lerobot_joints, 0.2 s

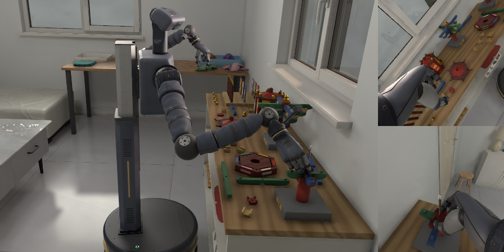R joints 7 58 13 100 16 -84 104, 512 -640 163, 58 -10 -81, -13 -99 2, 16, tips 15 25 124, 15 68 126, 7 44 66, -10 42 59, -21 40 54. L joints 101 104 -66 121 115 -84 -11, 339 399 331, 0 0 -100, -83 56 0, 21, tips 15 -22 124, 15 -72 125, 7 -44 74, -10 -40 66, -22 -39 59. Torso joints 619. Base. Camera -74 -1596 694, 16 92 -35, 99 -16 3
{"right_j1.pos": 6.7, "right_j2.pos": 57.8, "right_j3.pos": 12.8, "right_j4.pos": 99.5, "right_j5.pos": 15.9, "right_j6.pos": -84.4, "right_j7.pos": 104.3, "right_grip.pos": 17, "right_thumb_x.pos": 14.7, "right_thumb_y.pos": 24.7, "right_thumb_z.pos": 124.2, "right_index_x.pos": 14.7, "right_index_y.pos": 68.0, "right_index_z.pos": 125.5, "right_middle_x.pos": 6.7, "right_middle_y.pos": 43.6, "right_middle_z.pos": 66.4, "right_ring_x.pos": -9.6, "right_ring_y.pos": 41.9, "right_ring_z.pos": 58.9, "right_little_x.pos": -21.5, "right_little_y.pos": 40.1, "right_little_z.pos": 54.1, "left_j1.pos": 101.0, "left_j2.pos": 103.8, "left_j3.pos": -66.4, "left_j4.pos": 121.3, "left_j5.pos": 114.7, "left_j6.pos": -84.1, "left_j7.pos": -10.6, "left_grip.pos": 22, "left_thumb_x.pos": 14.9, "left_thumb_y.pos": -21.9, "left_thumb_z.pos": 124.3, "left_index_x.pos": 15.2, "left_index_y.pos": -71.8, "left_index_z.pos": 125.0, "left_middle_x.pos": 6.6, "left_middle_y.pos": -43.8, "left_middle_z.pos": 73.7, "left_ring_x.pos": -10.0, "left_ring_y.pos": -40.2, "left_ring_z.pos": 65.9, "left_little_x.pos": -21.6, "left_little_y.pos": -39.4, "left_little_z.pos": 59.3, "t1.pos": 618.6, "forward.pos": 0.0, "left.pos": 0.0, "turn_left.pos": 0.0}

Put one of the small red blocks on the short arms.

{"right_j1.pos": 6.7, "right_j2.pos": 57.7, "right_j3.pos": 12.7, "right_j4.pos": 99.5, "right_j5.pos": 15.8, "right_j6.pos": -84.3, "right_j7.pos": 104.4, "right_grip.pos": 14, "right_thumb_x.pos": 14.7, "right_thumb_y.pos": 25.2, "right_thumb_z.pos": 124.2, "right_index_x.pos": 14.7, "right_index_y.pos": 66.0, "right_index_z.pos": 125.5, "right_middle_x.pos": 6.6, "right_middle_y.pos": 44.2, "right_middle_z.pos": 66.1, "right_ring_x.pos": -9.7, "right_ring_y.pos": 42.0, "right_ring_z.pos": 58.8, "right_little_x.pos": -21.0, "right_little_y.pos": 40.6, "right_little_z.pos": 53.9, "left_j1.pos": 101.0, "left_j2.pos": 103.8, "left_j3.pos": -66.4, "left_j4.pos": 121.3, "left_j5.pos": 114.7, "left_j6.pos": -84.1, "left_j7.pos": -10.6, "left_grip.pos": 21, "left_thumb_x.pos": 15.0, "left_thumb_y.pos": -21.2, "left_thumb_z.pos": 124.1, "left_index_x.pos": 15.0, "left_index_y.pos": -71.9, "left_index_z.pos": 125.3, "left_middle_x.pos": 6.6, "left_middle_y.pos": -43.5, "left_middle_z.pos": 73.4, "left_ring_x.pos": -10.0, "left_ring_y.pos": -40.2, "left_ring_z.pos": 65.8, "left_little_x.pos": -21.4, "left_little_y.pos": -39.3, "left_little_z.pos": 59.0, "t1.pos": 618.6, "forward.pos": 0.0, "left.pos": 0.0, "turn_left.pos": 0.0}
